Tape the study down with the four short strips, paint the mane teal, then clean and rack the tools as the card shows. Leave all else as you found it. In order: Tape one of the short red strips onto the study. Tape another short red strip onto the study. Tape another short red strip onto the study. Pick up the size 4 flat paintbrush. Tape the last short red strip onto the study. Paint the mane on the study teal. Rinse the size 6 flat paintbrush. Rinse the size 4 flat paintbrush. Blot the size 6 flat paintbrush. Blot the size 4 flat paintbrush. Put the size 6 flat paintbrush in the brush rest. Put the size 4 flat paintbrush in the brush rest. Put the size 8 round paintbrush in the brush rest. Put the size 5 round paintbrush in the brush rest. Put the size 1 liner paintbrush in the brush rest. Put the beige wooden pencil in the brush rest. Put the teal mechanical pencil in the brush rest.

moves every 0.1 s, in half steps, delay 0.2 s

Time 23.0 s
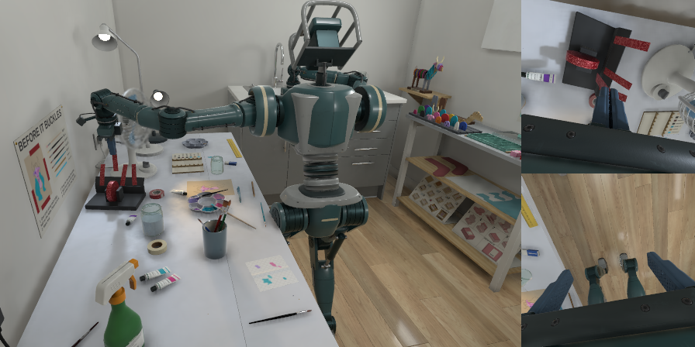C525 R546605666500600500598500521110e617562648 L369617548494599510487489599001e436573502

L593494525492498499500e519504473
L593500527496500497500
L592508529498500498500
L590518529498500498500
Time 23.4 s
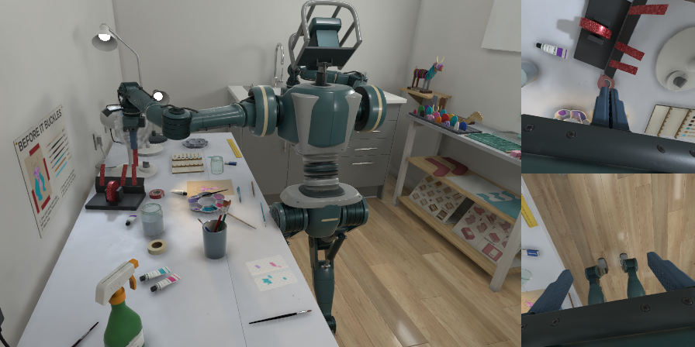C525 R546605666500600500598500521110e617562648 L388615553493600500484498599001e441573496

L585528526
L579540525e508506487
L573550524e505506493
L569560523500500498500e503504496
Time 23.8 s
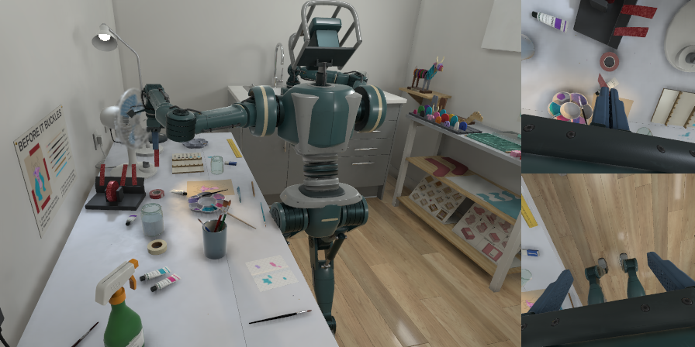C525 R546605666500600500598500521110e617562648 L406619559493600499484499599001e444573492

L565568522e498502500
L561574520e495502503
L556568518e490500508
L536542513e490498508
